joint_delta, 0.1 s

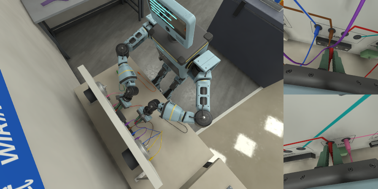R joints 109 -2 -102 72 41 -70 88, 651 65 149, 74 -1 -67, 0 -100 1, 12. L joints 108 51 -102 115 32 -62 83, 591 236 146, 75 -1 -67, 0 -100 1, 11. Torso joints 445. Base. Camera 657 403 1133, -22 -30 -93, -80 60 -1

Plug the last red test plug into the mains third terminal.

R499500499503493499506488 L500500500500500500500489
